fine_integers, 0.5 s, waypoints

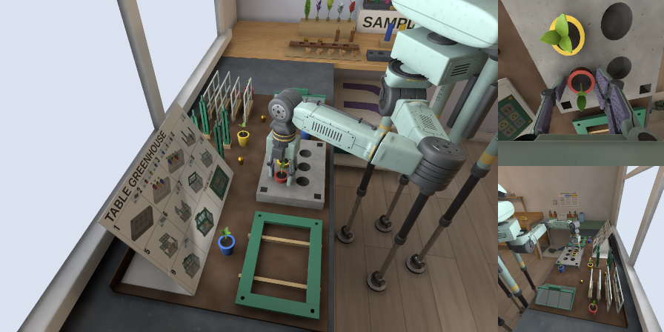R 641 39 66, 0 1 -100, -70 71 0, 51. Base. Camera 939 649 750, -22 -69 -69, -94 33 -2
64070,3881,6649,-11929,28994,105,5121,0,0,0

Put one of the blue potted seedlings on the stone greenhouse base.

64596,4223,14318,-11859,29012,99,5124,4,-1,0
